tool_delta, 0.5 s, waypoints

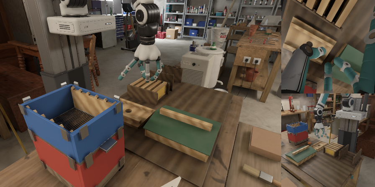R 33 284 691, 3 100 7, 56 4 -83, 27, tips 0 -21 147, 112 -36 130, 13 17 146, -12 18 146, -113 -37 129. Base. Camera 467, 0 47 88, 100 -1 0

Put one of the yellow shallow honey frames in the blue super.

R622449576502501453501t500500500i500500500m500500500r500500500l500500500 B500500500
